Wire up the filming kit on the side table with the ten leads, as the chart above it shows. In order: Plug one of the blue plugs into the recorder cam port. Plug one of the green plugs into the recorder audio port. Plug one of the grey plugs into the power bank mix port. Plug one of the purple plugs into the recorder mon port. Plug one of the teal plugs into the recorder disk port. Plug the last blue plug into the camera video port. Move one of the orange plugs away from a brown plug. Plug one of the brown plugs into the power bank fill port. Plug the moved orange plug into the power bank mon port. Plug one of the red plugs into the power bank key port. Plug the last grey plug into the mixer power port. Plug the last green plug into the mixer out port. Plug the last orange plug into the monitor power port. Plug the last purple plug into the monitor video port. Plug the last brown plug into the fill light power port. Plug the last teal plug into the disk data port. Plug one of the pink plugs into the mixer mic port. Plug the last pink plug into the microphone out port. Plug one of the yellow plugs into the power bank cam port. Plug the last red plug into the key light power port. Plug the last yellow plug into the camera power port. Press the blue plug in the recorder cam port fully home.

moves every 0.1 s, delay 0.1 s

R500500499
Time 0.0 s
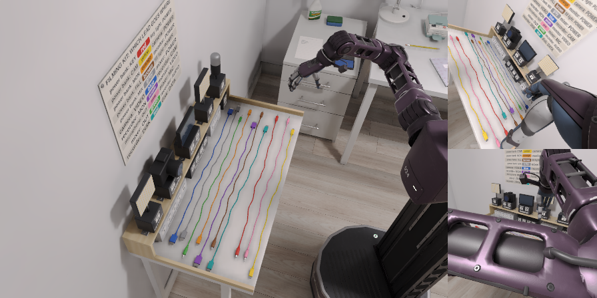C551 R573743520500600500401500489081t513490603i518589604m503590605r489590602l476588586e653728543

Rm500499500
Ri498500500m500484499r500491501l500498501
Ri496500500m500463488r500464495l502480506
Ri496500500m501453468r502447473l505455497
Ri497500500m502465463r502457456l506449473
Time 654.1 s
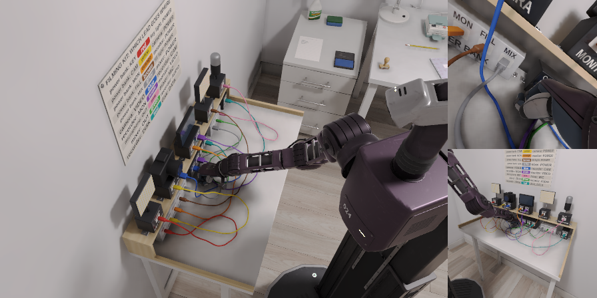C551 R481818466482598497412485546000t529555585i517535554m504534553r492532549l482532546e566745444

hold
R490495500m501500501
Rr500502503
hold
Rm500501501l500499501
hold
Rr499501504
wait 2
R494497500
R499499500l500500499
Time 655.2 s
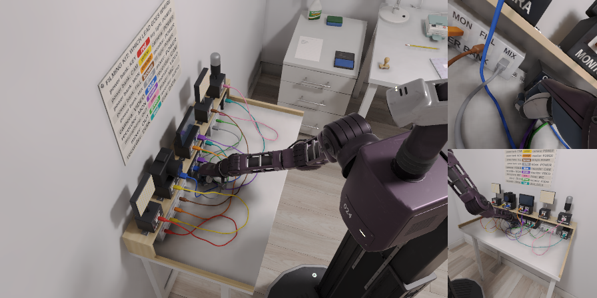C551 R481817466481598497413485546000t529555585i517535554m505534554r492531550l482531546e566746444

R503499499
R507498497l500501499
R511497496m500500499
R513496495r500501500
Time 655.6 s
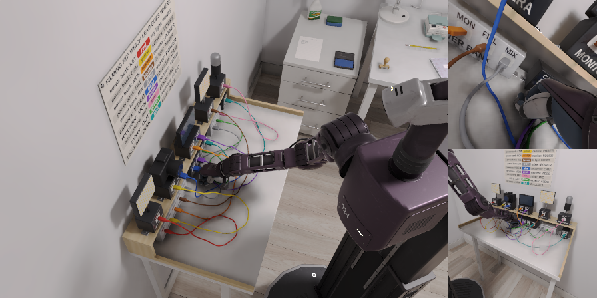C551 R483817465482598497412486545000t529555585i517535554m505534554r491533552l482532545e570745445

R515496494m500499499
R518494492r500499498
R524486489r500499497
R530476484r500499498
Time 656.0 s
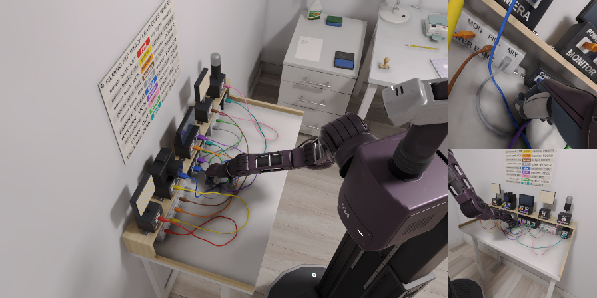C551 R491814462483598496411486544000t529555585i517535554m505534554r491532551l482532545e579745444

R534466481e547492501
R537458479
R534453477
R530452477
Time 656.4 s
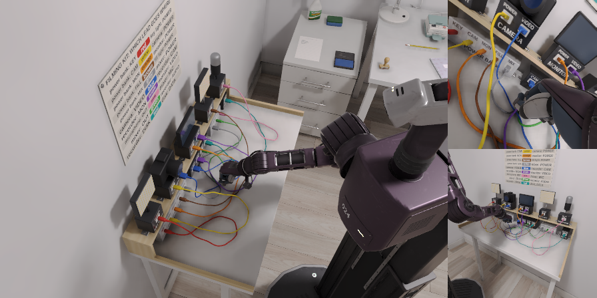C551 R505798454483598497412486545000t529555585i517535554m505534553r492532550l482532545e599741444

R524458479
R520464482
R514475487
R507486492
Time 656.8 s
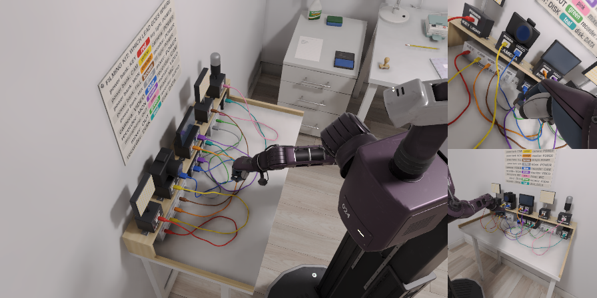C551 R514783448483598497412486545000t529555585i517535554m505534553r492532550l482532545e610737442

R503494496
hold
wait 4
R498500499
hold
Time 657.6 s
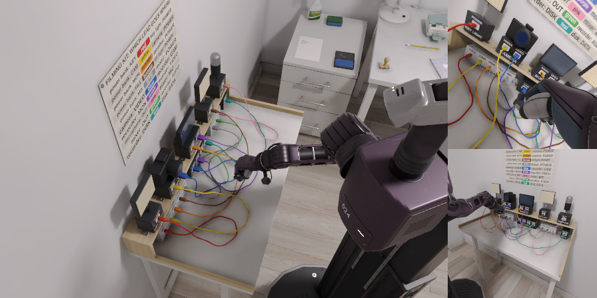C551 R515782447483598496411486544000t529555585i517535554m505534553r492532550l482532545e610736442

hold
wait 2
Rt499495505i500496510m500500501
Rt499478517i500500534m500501503r500500501l500500501
Rt493457520i499525549m500502506r500500502
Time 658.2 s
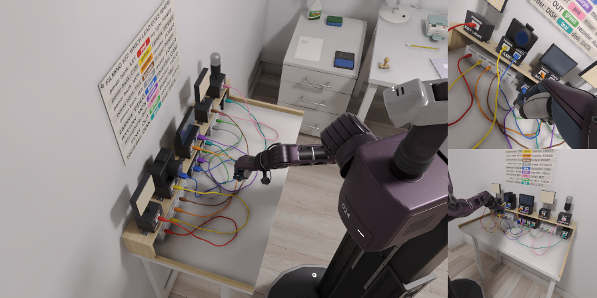C551 R515782447483598496411486544000t529552588i517532559m505534554r492532550l482532545e610736442

Rt487447513i498554540m501501505r500501504l500500502
Rt488455502i497551517m500502506l501500502
Rt490473497i496531499m500502504
Rt494488497i497511497r500500501l501500501
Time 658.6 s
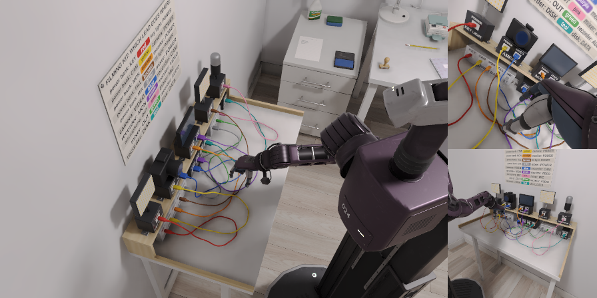C551 R515782447483598496411486544050t517497605i515582606m505536561r492533553l482532548e610736442

Rr500500501l501500501
hold
Rr500501501
Rl500501501
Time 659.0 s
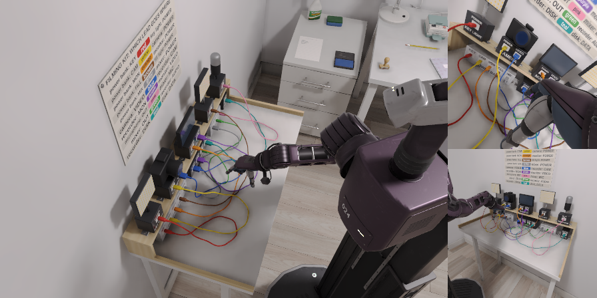C551 R515782447483598496411486544061t513489603i512589604m505537563r492533554l482532549e610736442

Rr500501501
hold
Rl500500501
hold
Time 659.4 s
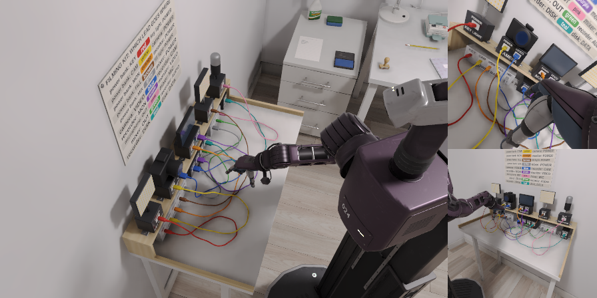C551 R515782447483598496411486544061t513489603i512589604m505537563r492534555l482533550e610736442

hold
hold
hold
hold
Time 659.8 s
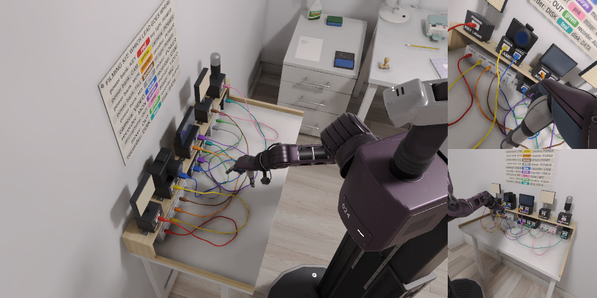C551 R515782447483598496411486544061t513489603i512589604m505537563r492534556l482532550e610736442

done
